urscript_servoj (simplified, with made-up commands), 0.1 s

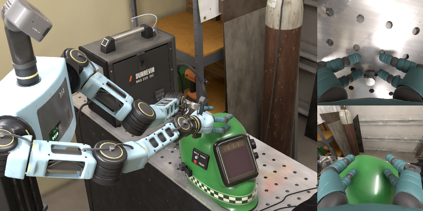R joints 68 -19 -92 49 23 -12 142, 535 331 265, 47 83 -30, 87 -50 -3, 64, tips 19 -40 131, 19 40 131, -19 40 131, -19 -40 131. L joints 52 -9 98 84 132 65 -113, 361 536 -3, 9 15 -99, 88 -48 0, 31, tips 19 24 110, 19 -23 109, -19 -23 109, -19 23 109. Torso joints 916. Camera 737 -1091 1181, -24 83 -51, 97 24 -7
right: servoj([1.1932, -0.3262, -1.6101, 0.8559, 0.4069, -0.2079, 2.4742])
right: rq_move(110)
right: set_thumb([0.019, -0.040, 0.131])
right: set_index([0.019, 0.040, 0.131])
right: set_middle([-0.019, 0.040, 0.131])
right: set_ring([-0.019, -0.040, 0.131])
left: servoj([0.9075, -0.1585, 1.7127, 1.4667, 2.2961, 1.1408, -1.9707])
left: rq_move(185)
left: set_thumb([0.019, 0.024, 0.110])
left: set_index([0.019, -0.023, 0.109])
left: set_middle([-0.019, -0.023, 0.109])
left: set_ring([-0.019, 0.023, 0.109])
set_torso([0.916])

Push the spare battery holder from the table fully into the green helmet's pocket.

right: servoj([1.1873, -0.3419, -1.6184, 0.8269, 0.4105, -0.2009, 2.4732])
right: rq_move(109)
right: set_middle([-0.019, 0.033, 0.131])
right: set_ring([-0.019, -0.040, 0.132])
left: servoj([0.9091, -0.1696, 1.7134, 1.4818, 2.2986, 1.1434, -1.9741])
left: rq_move(208)
left: set_thumb([0.019, 0.018, 0.109])
left: set_index([0.019, -0.018, 0.109])
left: set_middle([-0.019, -0.018, 0.109])
left: set_ring([-0.019, 0.018, 0.109])
